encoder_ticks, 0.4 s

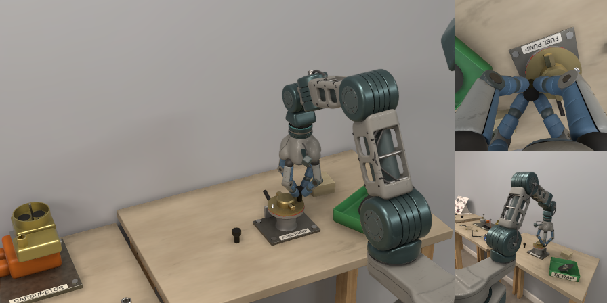R joints 17 3 18 101 -1 61 -23, 590 -180 110, 0 1 -100, 100 6 0, 16, tips 0 -17 156, 18 0 156, 0 18 156, -18 0 156. Torso joints 590. Base. Camera -461 1125 1142, 62 -62 -48, -72 -69 -4
2246,2079,2250,3194,2038,2744,1789,16,0,-17,156,18,0,156,0,18,156,-18,0,156,590,0,0,2048

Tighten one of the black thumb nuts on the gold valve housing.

2164,2196,2256,3182,2038,2750,2351,1,0,12,135,-24,0,122,0,-26,121,23,0,123,591,0,0,2048
